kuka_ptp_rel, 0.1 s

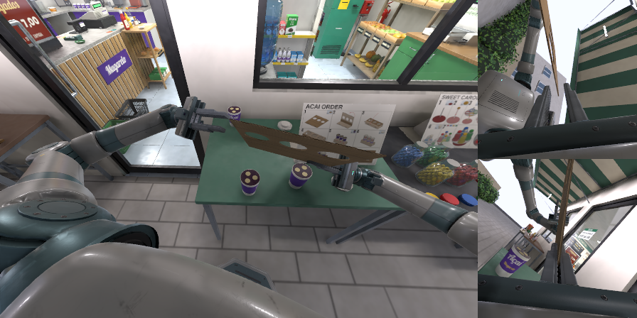R joints 60 42 -91 77 9 73 -160, 568 -90 211, -20 94 28, 82 0 57, 2. L joints 34 64 -41 112 -3 66 50, 440 199 398, -22 -93 31, 82 0 57, 28. Torso joints 770. Base. Head 21 50. Camera 127 28 670, 59 23 -77, 36 -93 0

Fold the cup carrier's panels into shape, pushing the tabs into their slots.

R: PTP_REL {A1 0.01, A2 -0.02, A3 0.01, A4 -0.18, A5 -0.01, A6 0.16, A7 0.04}
R: GRIP(0.3)
L: PTP_REL {A1 0.03, A2 -0.06, A3 -0.04, A4 0.12, A5 -0.05, A6 -0.18, A7 0.02}
